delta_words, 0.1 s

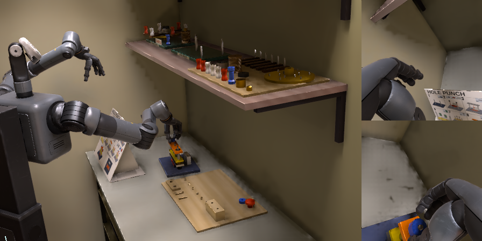R -101 822 2090, -1 100 0, 59 1 81, 38, tips 17 19 124, 26 74 124, 6 73 124, -13 40 66. L -471 466 2105, 0 100 0, -49 0 -87, 96, tips 17 13 122, 29 -106 123, 6 -107 125, -18 -107 121. Base. Camera 1779, -2 33 94, 100 7 0

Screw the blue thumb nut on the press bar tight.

R near 1 ccw 4 close 2t500502500i500500500m500499500r500500499 L right 0 B500500500
